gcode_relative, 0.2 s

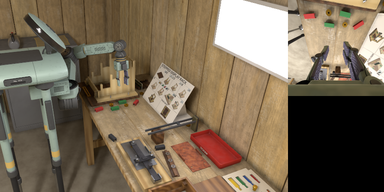R 604 86 219, 2 -14 -99, 99 12 0, 42. Base. Camera -14 -1487 1051, 39 78 -48, 90 -43 4

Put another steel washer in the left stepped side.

G91 G1 X15.0 Y-44.4 Z7.2 A0.3 B-0.1 C-0.9 S42.3
